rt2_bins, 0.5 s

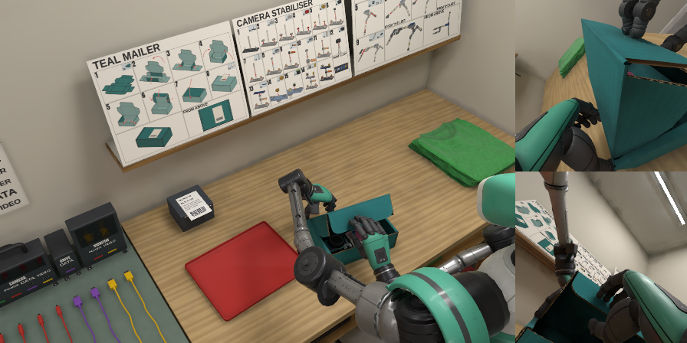R 464 57 978, 98 -2 -21, 21 -1 98, 36, tips 15 22 124, 21 73 125, 4 74 124, -12 68 122, -27 67 109. L 613 87 911, 11 0 -99, -4 100 0, 65, tips 13 -7 124, 20 -86 126, 4 -89 125, -12 -89 122, -27 -90 109. Base. Camera -273 661 2019, 69 -29 -66, -40 -92 -2

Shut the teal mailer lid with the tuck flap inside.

0 138 128 120 129 145 128 178 128 129 128 128 123 128 127 123 129 128 128 128 128 128 128 128 128 128 128 128 128 75 128 128 128 128 128 128 128 128 128 128 128 128 128 128 128 128 128 128
